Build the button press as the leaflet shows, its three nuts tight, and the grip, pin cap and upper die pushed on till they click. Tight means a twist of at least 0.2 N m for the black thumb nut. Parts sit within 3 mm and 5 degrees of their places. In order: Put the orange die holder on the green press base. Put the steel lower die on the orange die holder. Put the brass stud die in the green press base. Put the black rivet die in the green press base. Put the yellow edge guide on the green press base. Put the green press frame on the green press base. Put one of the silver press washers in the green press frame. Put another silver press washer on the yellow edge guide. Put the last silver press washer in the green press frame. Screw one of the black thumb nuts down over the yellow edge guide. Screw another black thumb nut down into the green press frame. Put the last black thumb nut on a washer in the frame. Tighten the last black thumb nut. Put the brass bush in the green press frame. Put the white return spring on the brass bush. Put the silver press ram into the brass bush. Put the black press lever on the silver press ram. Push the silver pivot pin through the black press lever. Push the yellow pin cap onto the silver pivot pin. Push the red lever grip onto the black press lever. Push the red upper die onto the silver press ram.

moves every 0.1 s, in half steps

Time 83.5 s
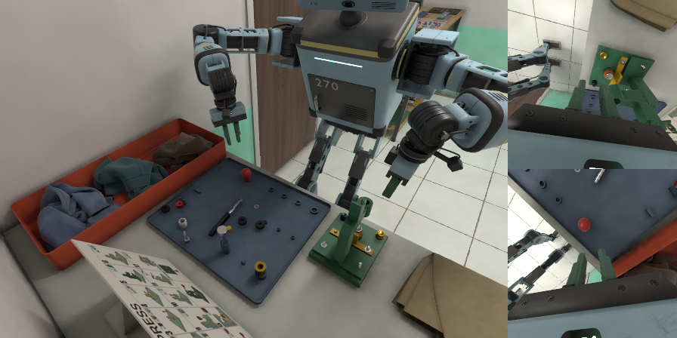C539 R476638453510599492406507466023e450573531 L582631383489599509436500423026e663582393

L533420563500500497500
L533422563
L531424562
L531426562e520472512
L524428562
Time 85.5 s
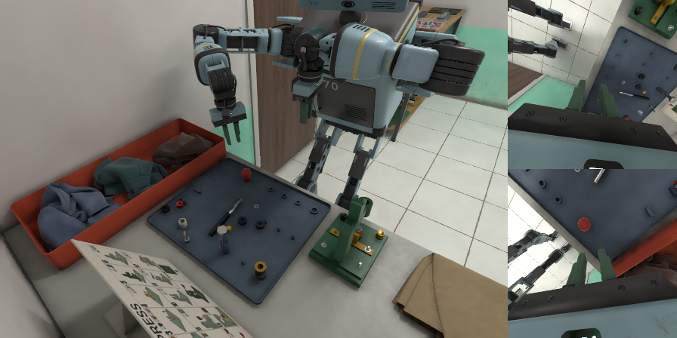C539 R476638453510599492406507466023e450573531 L531612438500600502450502413026e599559397

L447576463
L449580459498498501500e470544504
L447584456e471542505
L445584457e466546509
L445584457500500500500e466550512
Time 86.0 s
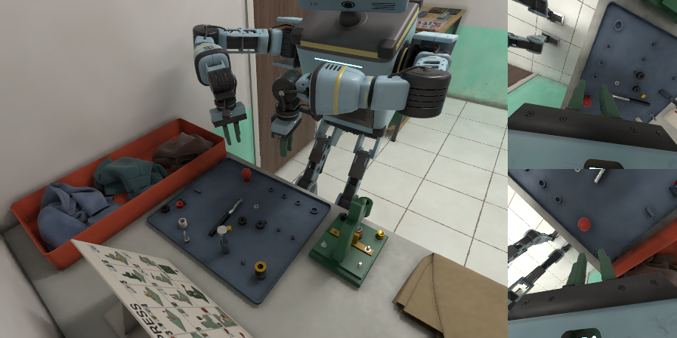C539 R476638453510599492406507466023e450573531 L517635427500600502451502413026e590571399

L447582456500498500500e464548516
L448584457497498500500
L448582457
L448578457498498501500
L449580459
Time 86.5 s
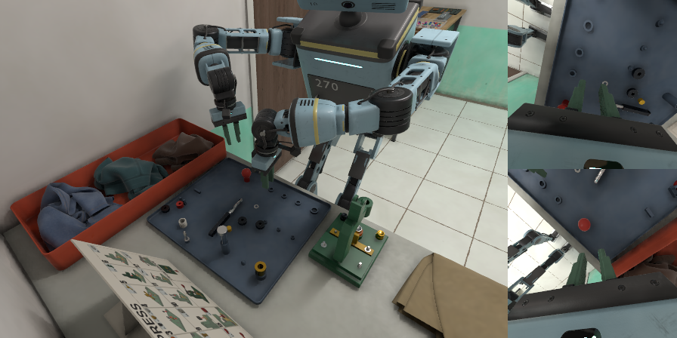C539 R476638453510599492406507466023e450573531 L502657416501600501453501412026e578585405

L452576462
L464558467
L478536479
L490518487
hold
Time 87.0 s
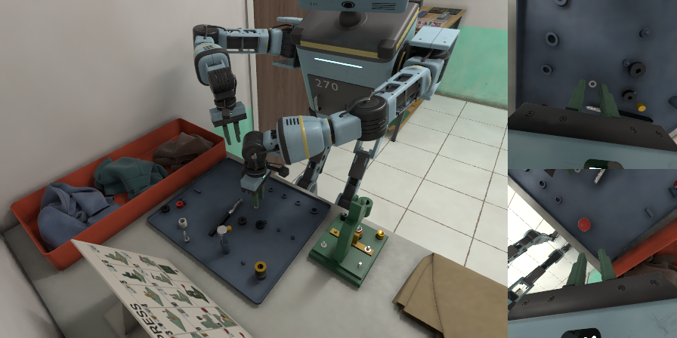C539 R476638453510599492406507466023e450573531 L495668410501600501453501412026e570595414

hold
hold
L499504498
L499510498
L500520500
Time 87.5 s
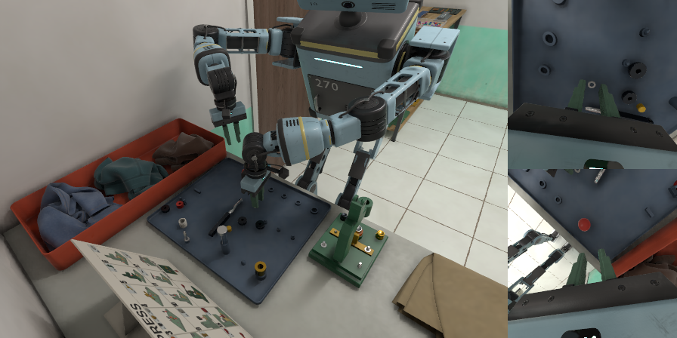C539 R476638453510599492406507466023e450573531 L495670410501600501453501412026e570596415

L499524498498500501500
L499522498e495506507
L500518500
L498510501
L500506500
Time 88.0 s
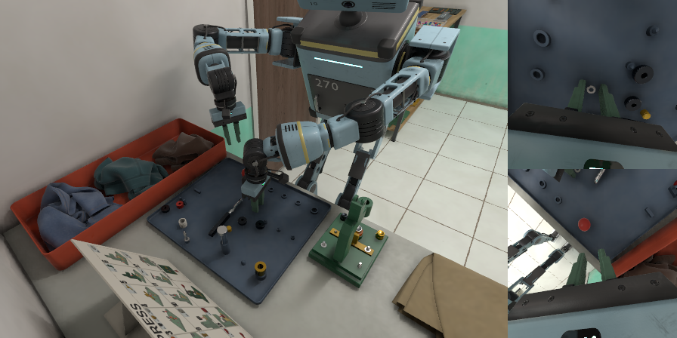C539 R476638453510599492406507466023e450573531 L495675410500600500453500412026e569598416

hold
hold
hold
L500502500500500500474
hold
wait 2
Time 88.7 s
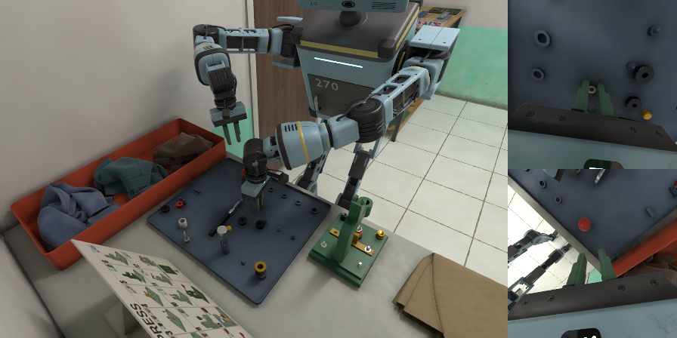C539 R476638453510599492406507466023e450573531 L495675410501600500453500412014e569598416

hold
hold
L499492498
L500482497
L501462492
L503446482
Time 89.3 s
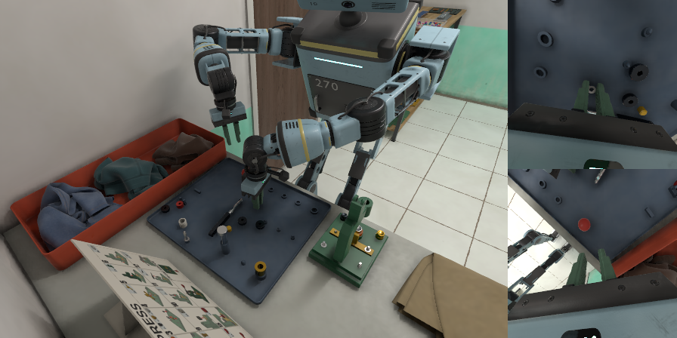C539 R476638453510599492406507466023e450573531 L495670409500600500453500412014e570596415

L506434462
L508426445501498502500
L509422437
L509422431501500502500e505458491
L515430432501500502500e508460491
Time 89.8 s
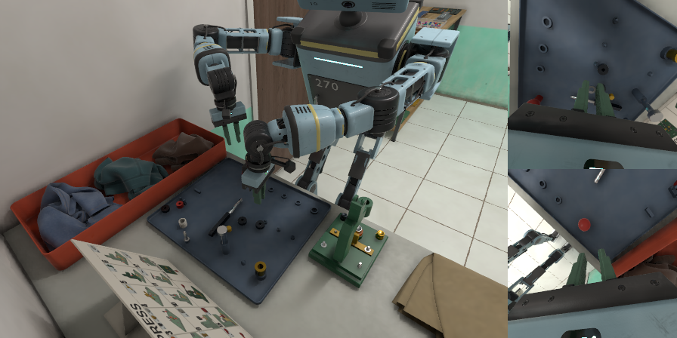C539 R476638453510599492406507466023e450573531 L497650394499600501453500412014e573586410

L528442429501498502500
L548464429501498502500
L562484427502498503500
L572494427
L575498427502500503500e566492455
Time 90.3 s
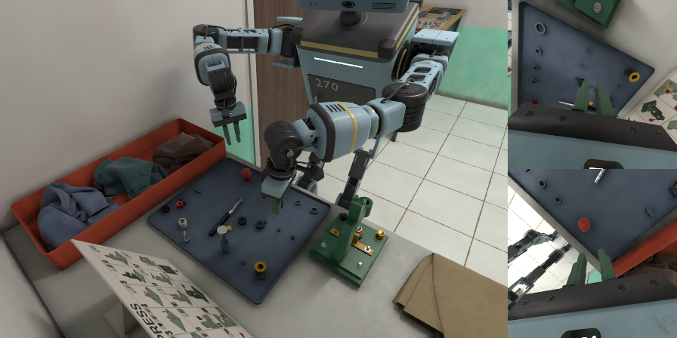C539 R476638453510599492406507466023e450573531 L511641374497600502455501411014e585581401

L576502429
L576500429502498503500
L578502428504498502500
L577500426504498502500
L575500427502498503500
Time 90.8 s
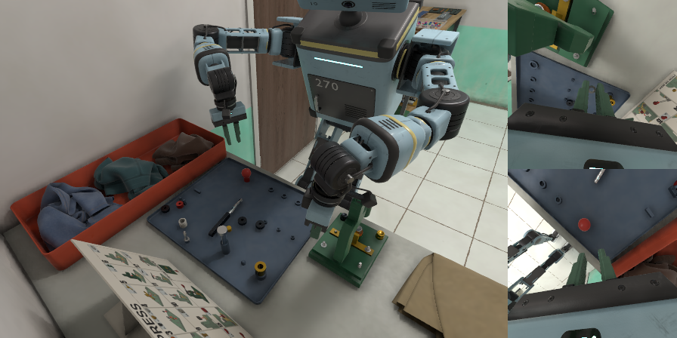C539 R476638453510599492406507466023e450573531 L533641354494600505456502410014e602582392

L576502432502498503500
L573512444502498503500e546504487
L568528464502498503500e553506486
L562548494
L556568519
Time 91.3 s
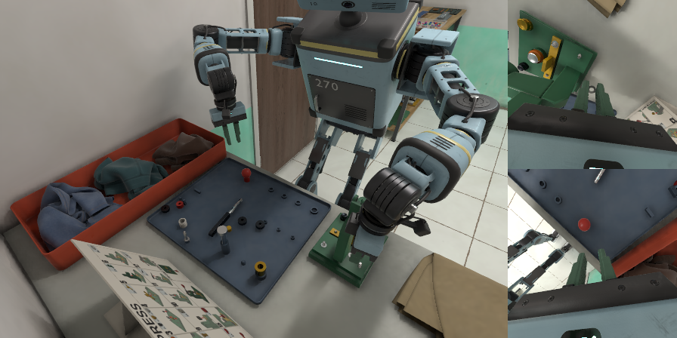C539 R476638453510599492406507466023e450573531 L553648343492599507457503410014e616585388

L547572529
L537566527501500502500
L522548518
L509530508
hold
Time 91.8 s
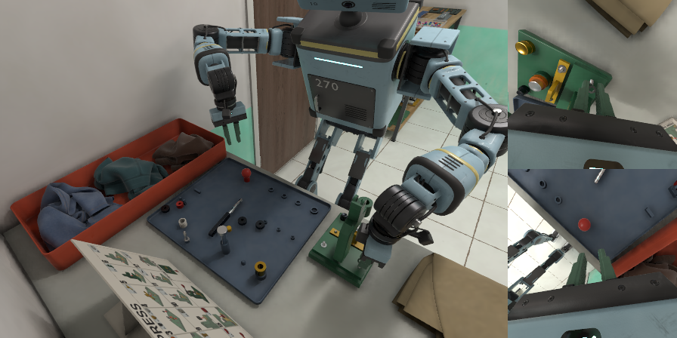C539 R476638453510599492406507466023e450573531 L561663349491599507457503410014e629591387

L500504500
hold
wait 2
L501502502502500499500
L501506502
L500508500
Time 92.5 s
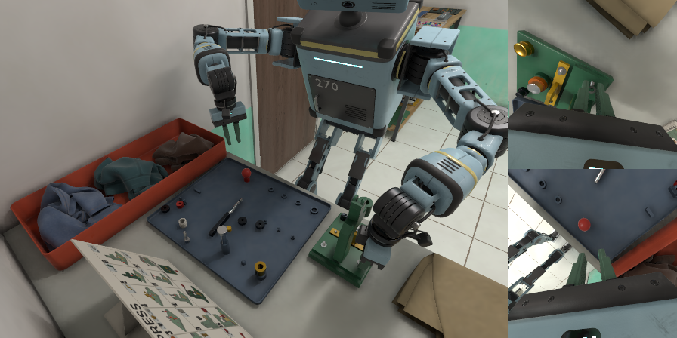C539 R476638453510599492406507466023e450573531 L562664349492599508457504410014e628592387

L500510500
L500510500
L500510500
L500510500
L500510500
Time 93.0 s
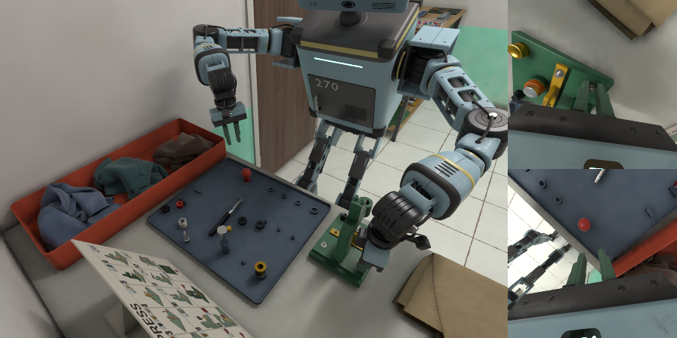C539 R476638453510599492406507466023e450573531 L562667349491599508457504410014e628593388

L500510500
L500508500
hold
hold
L500502500502500499515
L500502500502500499509
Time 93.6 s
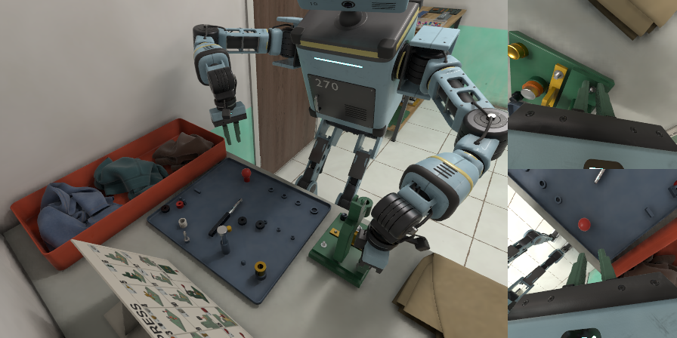C539 R476638453510599492406507466023e450573531 L562668349492599508457504410018e627594388

hold
hold
L502498499
L502490499
L498472497e502480499
L491452495498498501500e498472497
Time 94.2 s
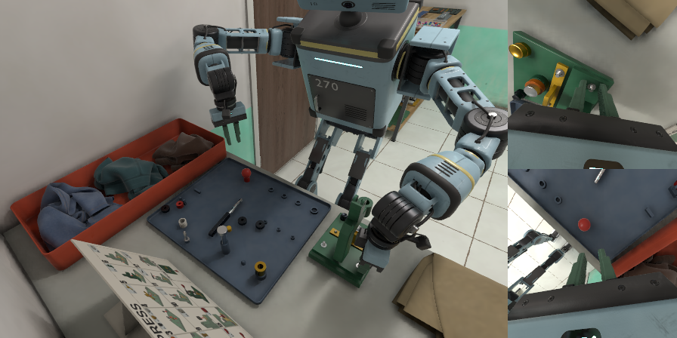C539 R476638453510599492406507466023e450573531 L562665349492599509457504410023e627592387

L483432488500498503517e488468497
L473418478501496502500
L460410473501496502500
L453406471500496503500
L448418480499490506500
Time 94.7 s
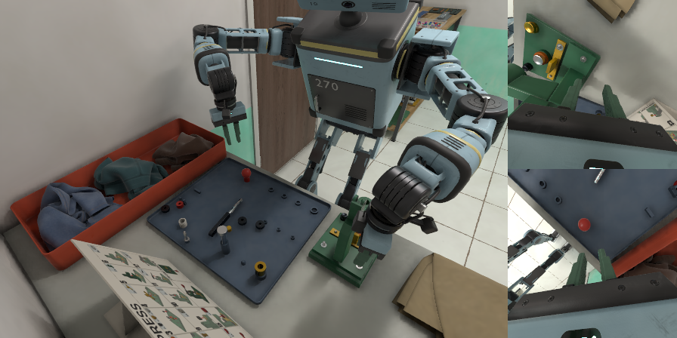C539 R476638453510599492406507466023e450573531 L553642342489599508460503408040e617583388

L436440500500484510500
L425464521500478513500
L413482541499472518500e490488503
L404496553499468521500
L404500556501466520500
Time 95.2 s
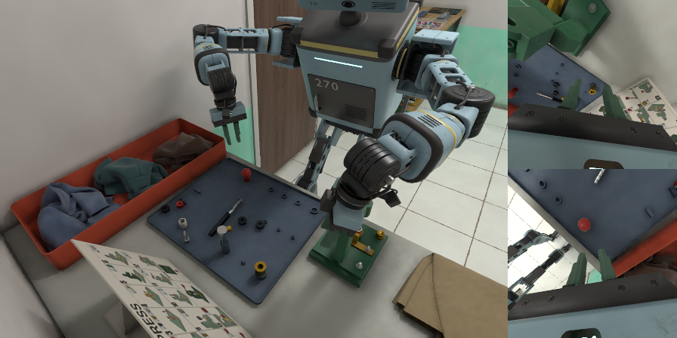C539 R476638453510599492406507466023e450573531 L531633349474597503482499402040e610579390

L407500556501468520500
L406498555499472518500
L406500555501476517500e460498514
L407498556501476514500
L411502555501476514500
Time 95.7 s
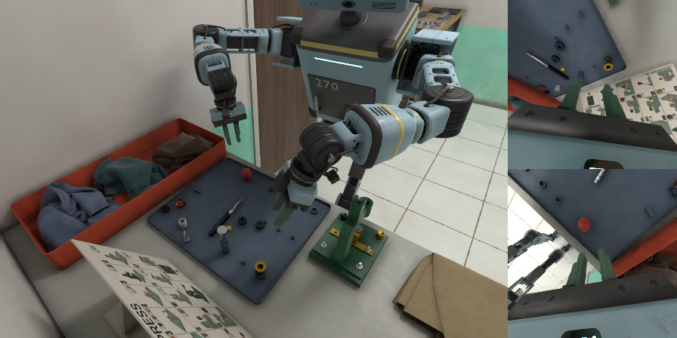C539 R476638453510599492406507466023e450573531 L504633364459591494510498400040e600580393

L418512555498478514500
L434532555500482513500
L454556557500484510500e474518513
L469578558500486510500
L477584557500488510500
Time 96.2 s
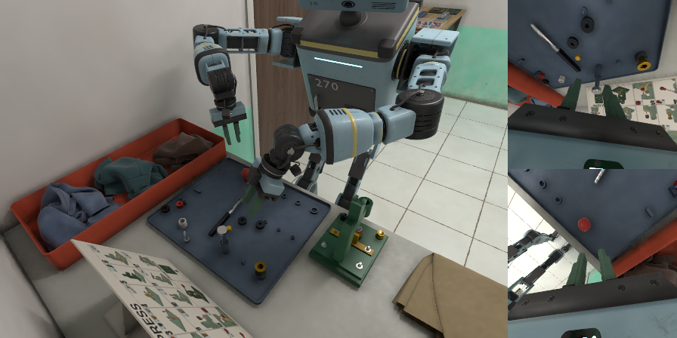C539 R476638453510599492406507466023e450573531 L488644380451586486527500404040e591585397

L480586555501488507500
L483584552501488507500
L487570544499490506500
L491548530499492506500e484520512
L494526518
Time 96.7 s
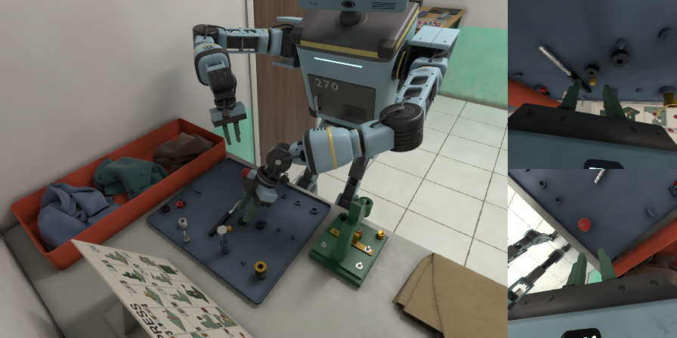C539 R476638453510599492406507466023e450573531 L483664393447583481536502407040e586595401

L498510507
hold
hold
L499506498499500498500
L498512497497498500500
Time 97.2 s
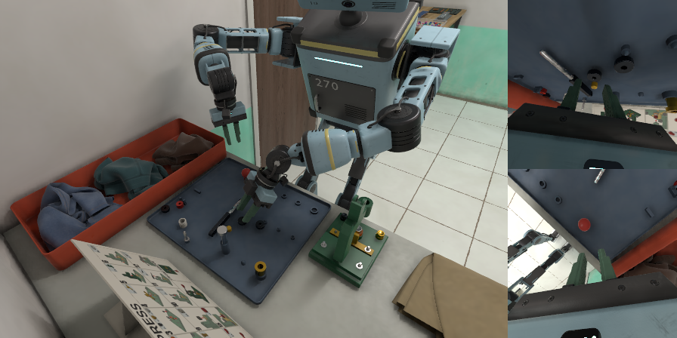C539 R476638453510599492406507466023e450573531 L483666394447583480537501407040e585596402

L498524497497498500500
L498530497
L499528498
L499518498
hold
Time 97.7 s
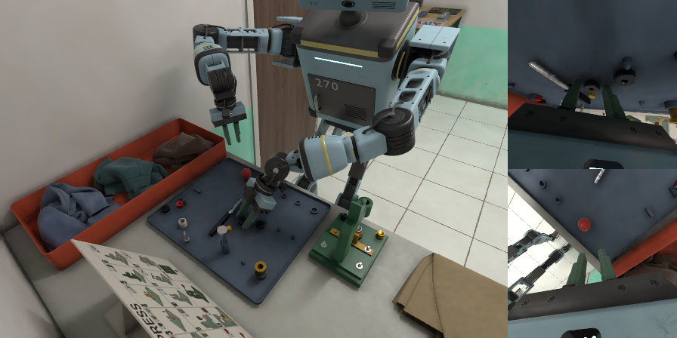C539 R476638453510599492406507466023e450573531 L482673393448583479537500407040e584600404

hold
L502500499499500498460
L502500499
hold
hold
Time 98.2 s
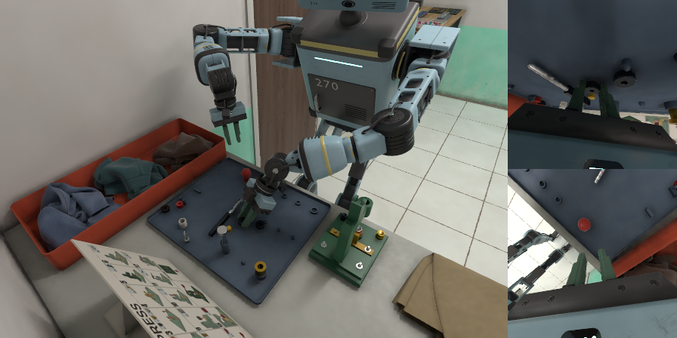C539 R476638453510599492406507466023e450573531 L482673393448583479537499407025e583600404

hold
hold
L500490500
L501480502
L509470508
L522466518501502502500
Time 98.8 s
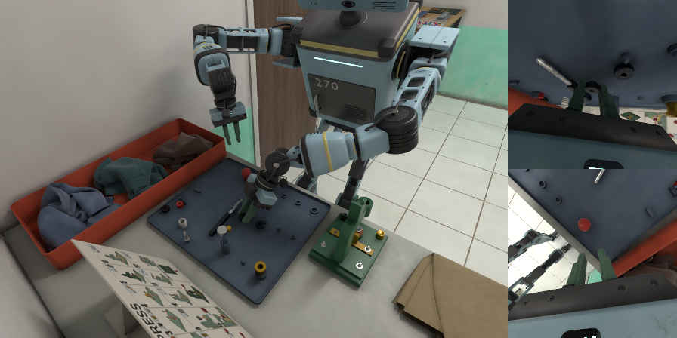C539 R476638453510599492406507466023e450573531 L484668394448583479537499407024e585597402

L543468532500504500500e539468469
L566474547500506500500e553470463
L576478557500508500500e559478465
L579482557500508500500e559484471
L582484555502508499500e558486474
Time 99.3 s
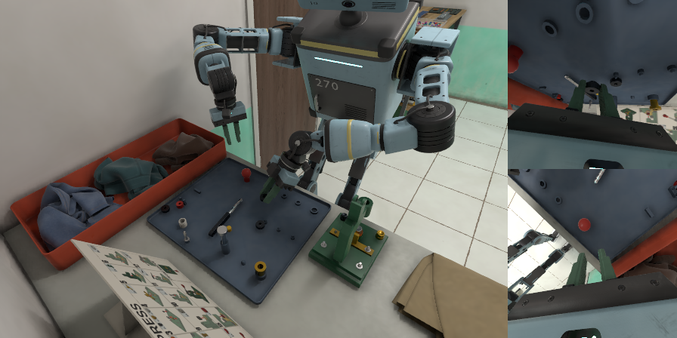C539 R476638453510599492406507466023e450573531 L502661408446582482531499405024e599591394

L587488545502510499500e567490475
L591492517500510500500e580490475
L592496490500512500500e589488477
L595500475502512499500e600488481
L596500467502512499500e611486488
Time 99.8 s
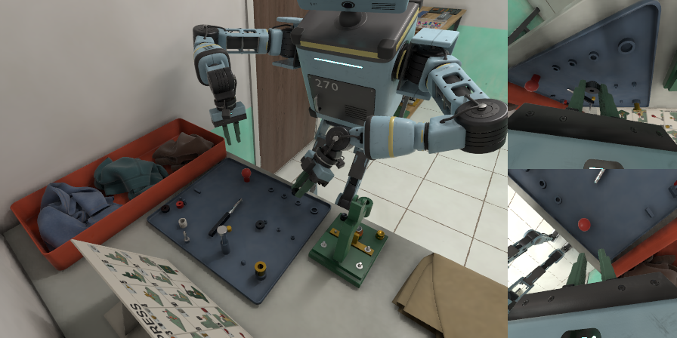C539 R476638453510599492406507466023e450573531 L528659409444582488521500402024e623588387

L597502464500512500500e614482496
L597502464500514500500
L598502465500516500500
L597500464501516502500
L597500464501516502500
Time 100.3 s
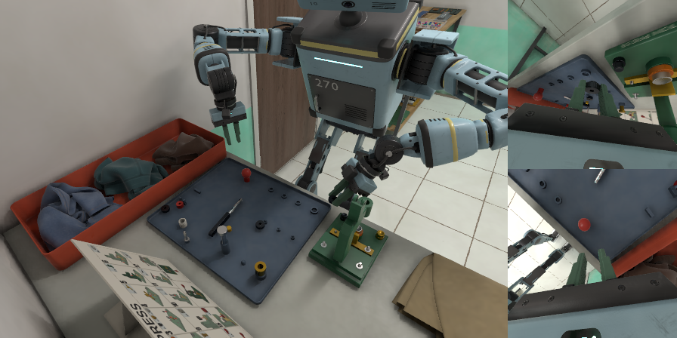C539 R476638453510599492406507466023e450573531 L555659399442582496507500400024e654584390

L595500465500518500500
L587500461500518500500
L578500453500518500500
L549500440500514500500
L517500425500508500500
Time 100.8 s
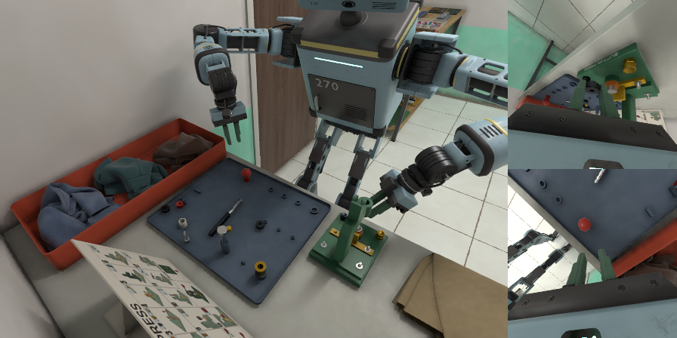C539 R476638453510599492406507466023e450573531 L575659386442581505493501400024e675583400

L490500411
L475500405499502498500
L474504416
L479508432498502501500
L489512458
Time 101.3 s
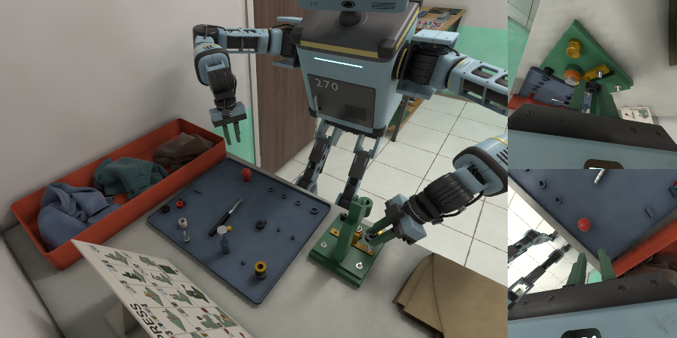C539 R476638453510599492406507466023e450573531 L570660364442581506490500400024e665584394

L495514481
L498508494
hold
hold
hold
L500502500500500497500
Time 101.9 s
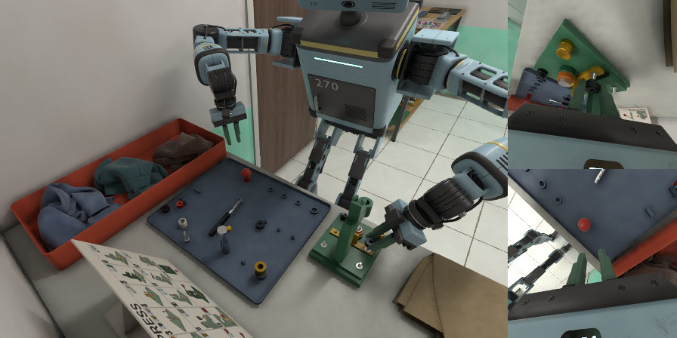C539 R476638453510599492406507466023e450573531 L570662362442582506491500400024e663585393

L500504500499500496500
L497508500
L498508501
L500510500
L500510500
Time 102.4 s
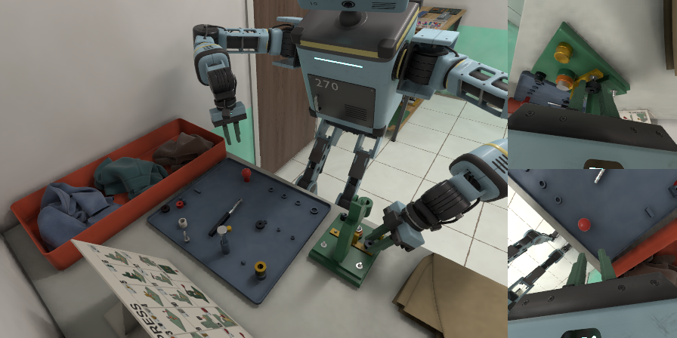C539 R476638453510599492406507466023e450573531 L569664362444583505490500400024e662586393

L500510500
L500508500
L500504500
L500502500500500500500
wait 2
L500502500500512500500
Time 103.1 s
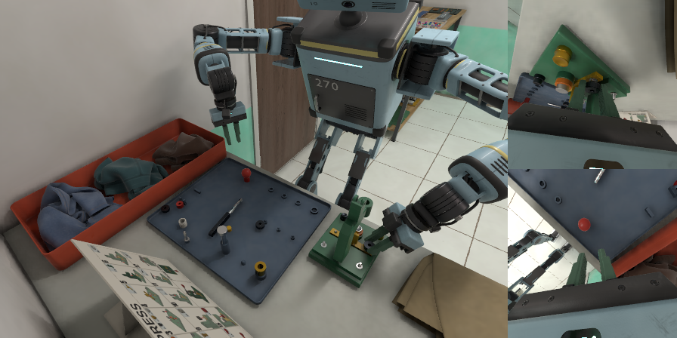C539 R476638453510599492406507466023e450573531 L569665362444583505491500400024e661586393

L500502500500526500500e482504494
L500502500500536500500
L499502498500540500500
L499502498499542498500
L499502498499542498500
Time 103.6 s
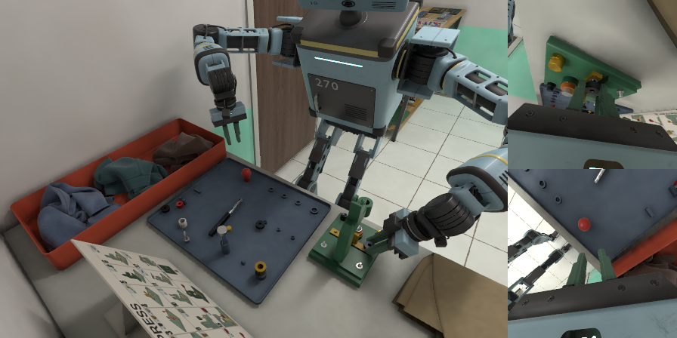C539 R476638453510599492406507466023e450573531 L569666362449583524458501409025e655589391

L499502498498536501500
L499502498498530501515
L499502498499518498504
hold
L499498498498500501500
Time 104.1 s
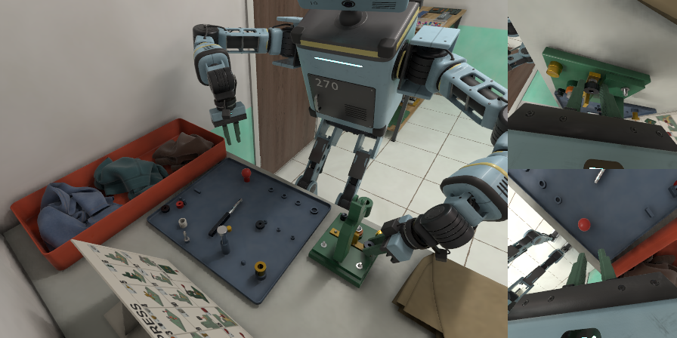C539 R476638453510599492406507466023e450573531 L569666362456583535439501421028e648591389

hold
hold
hold
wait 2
L502498506
L500496513502498499500
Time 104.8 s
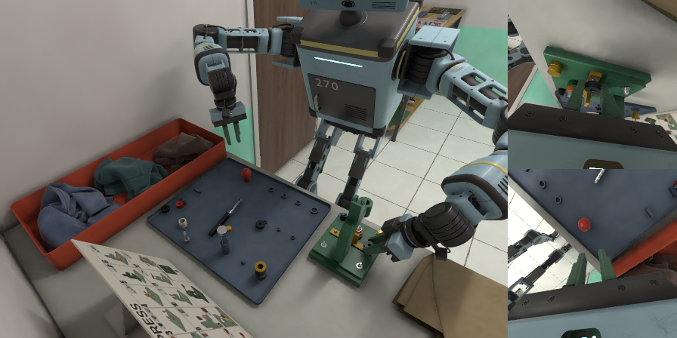C539 R476638453510599492406507466023e450573531 L570665363455583534439500421029e649591390

L491496517e498490497
L482498519
L483500511
L489500499
L502500486
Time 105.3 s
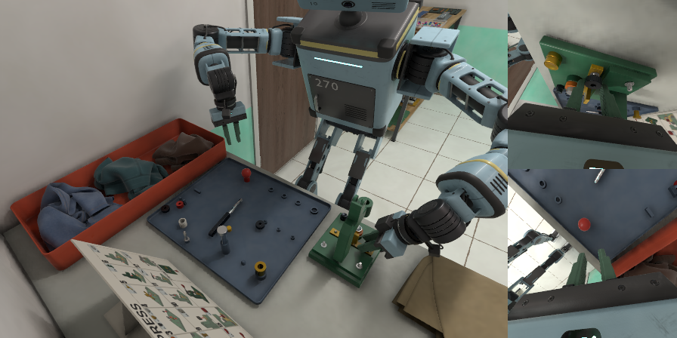C539 R476638453510599492406507466023e450573531 L566665364456583535440501420029e648590389

L515500480
L523500477
L523500477
L518500488
L511500504
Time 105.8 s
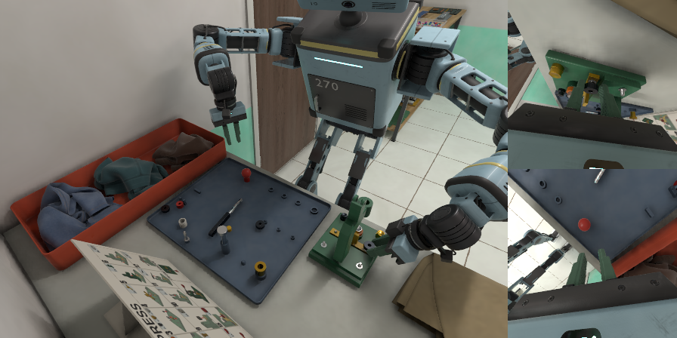C539 R476638453510599492406507466023e450573531 L572665361456583535440501420028e650591389

L497500515
L485500520
L479502525
L477502523e488494497
L482500509
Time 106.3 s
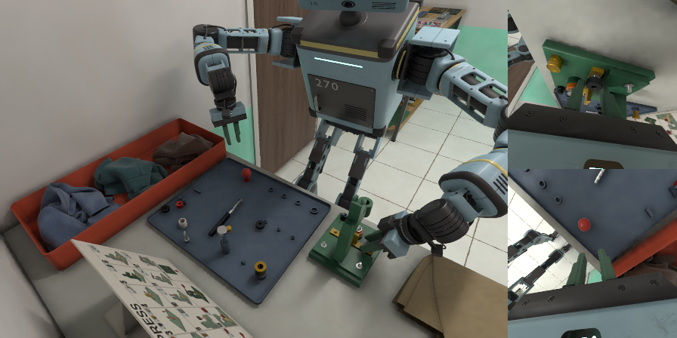C539 R476638453510599492406507466023e450573531 L567665365455583534440500420029e649590389

L486500498
L503502488
L517500479
L523500474
L521500478
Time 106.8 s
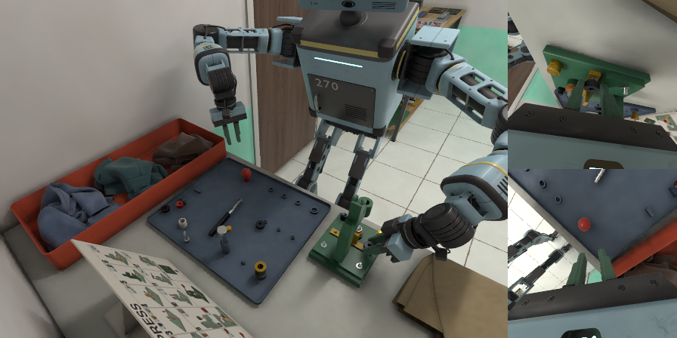C539 R476638453510599492406507466023e450573531 L570665362456583535439502421029e648591389

L518498488
L512498503
L498502514
L484502518
L479502522
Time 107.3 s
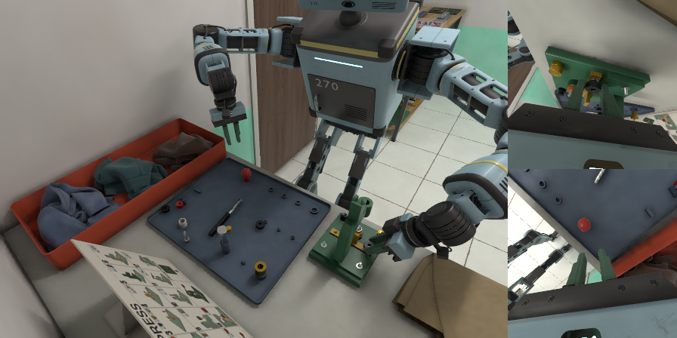C539 R476638453510599492406507466023e450573531 L569665363455583534440500420029e650591390

L477500523
L482500512e483496495
L488500497
L502500486
L515500480
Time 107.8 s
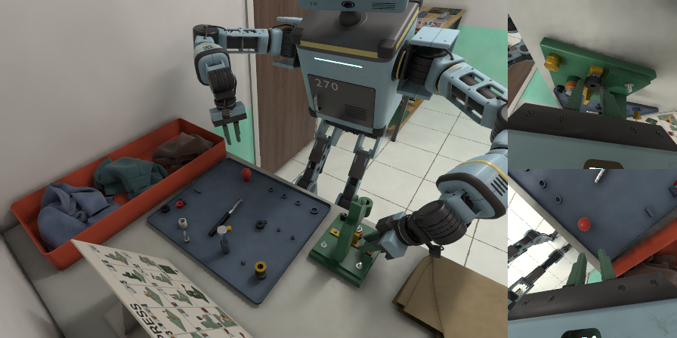C539 R476638453510599492406507466023e450573531 L567665364456583535439502420029e647590389

L523500474
L521498475
L518500491
L512500503
L498502514
